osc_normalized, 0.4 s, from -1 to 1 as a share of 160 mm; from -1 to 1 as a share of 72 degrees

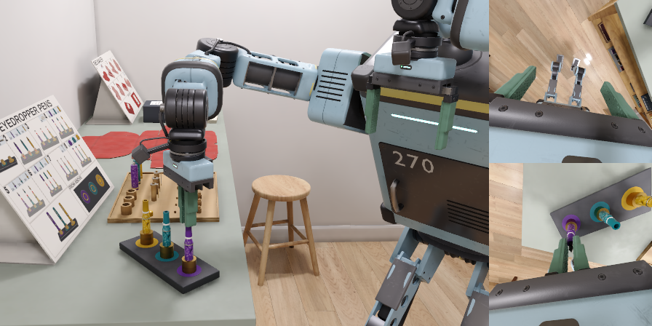R 557 -267 131, 1 1 -100, -20 -98 -1, 10. L 362 42 326, 0 0 -100, 0 -100 0, 110. Base. Camera 1083 393 526, -68 -66 -32, -71 71 2

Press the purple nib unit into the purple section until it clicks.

[-0.005, 0.000, 0.066, 0.000, 0.000, 0.000, 1.00, 0.000, 0.000, 0.000, 0.000, 0.000, 0.000, -1.00, 0.000, 0.000, 0.000]
